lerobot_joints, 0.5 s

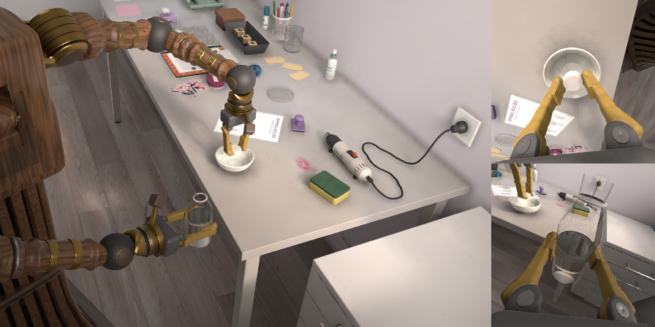R joints 69 -8 69 61 56 -17 21, 449 288 87, 13 98 -18, 99 -13 0, 51. L joints 143 110 34 103 74 88 -11, 298 566 68, 0 0 -100, -23 -97 0, 30. Torso joints 378. Camera 989 -260 865, -49 62 -62, 74 67 8
{"right_j1.pos": 69.1, "right_j2.pos": -7.9, "right_j3.pos": 68.6, "right_j4.pos": 61.1, "right_j5.pos": 55.7, "right_j6.pos": -16.6, "right_j7.pos": 20.6, "right_grip.pos": 51, "left_j1.pos": 142.8, "left_j2.pos": 110.1, "left_j3.pos": 34.2, "left_j4.pos": 103.5, "left_j5.pos": 73.7, "left_j6.pos": 88.2, "left_j7.pos": -11.4, "left_grip.pos": 30, "t1.pos": 377.6}

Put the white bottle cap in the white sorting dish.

{"right_j1.pos": 69.1, "right_j2.pos": -7.9, "right_j3.pos": 68.6, "right_j4.pos": 61.2, "right_j5.pos": 55.7, "right_j6.pos": -16.6, "right_j7.pos": 20.6, "right_grip.pos": 47, "left_j1.pos": 142.9, "left_j2.pos": 110.5, "left_j3.pos": 33.6, "left_j4.pos": 102.3, "left_j5.pos": 73.0, "left_j6.pos": 87.6, "left_j7.pos": -15.6, "left_grip.pos": 24, "t1.pos": 378.0}
